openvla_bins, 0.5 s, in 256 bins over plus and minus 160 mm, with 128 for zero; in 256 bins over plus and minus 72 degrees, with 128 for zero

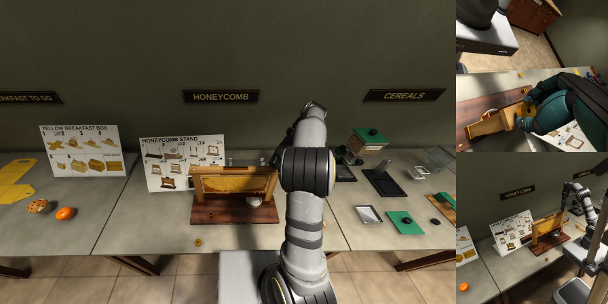R 194 49 622, -1 69 72, -86 36 -36, 22, tips 13 21 105, 20 55 105, 5 56 105. Base. Head 0 45. Camera 784, 0 -71 -71

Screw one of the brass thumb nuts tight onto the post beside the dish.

128 130 131 128 141 141 22 128 128 128 128 129 128 128 128 128 128 128 128 128 128
